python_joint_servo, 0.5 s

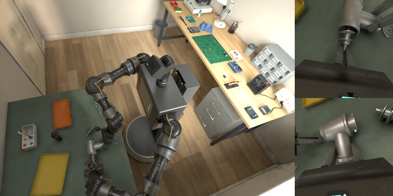R joints 95 -17 -112 101 -68 -38 31, 468 136 32, 56 27 -79, 4 -95 -30, 43. L joints 75 51 -85 94 -59 17 -135, 532 248 21, 1 -59 -81, -100 -2 0, 7. Torso joints 666. Base. Camera 399 477 1176, -27 -46 -85, -94 32 13
right.servo_j([1.650, -0.303, -1.958, 1.765, -1.181, -0.668, 0.547])
right.gripper.move(0.043)
left.servo_j([1.318, 0.893, -1.489, 1.642, -1.032, 0.294, -2.357])
left.gripper.move(0.007)
torso.move(0.666)
base.move(0.000, 0.000, 0.000)

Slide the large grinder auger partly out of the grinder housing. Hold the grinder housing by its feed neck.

right.servo_j([1.648, -0.298, -1.957, 1.767, -1.174, -0.671, 0.545])
right.gripper.move(0.033)
left.servo_j([1.306, 0.903, -1.485, 1.635, -1.017, 0.310, -2.374])
left.gripper.move(0.046)
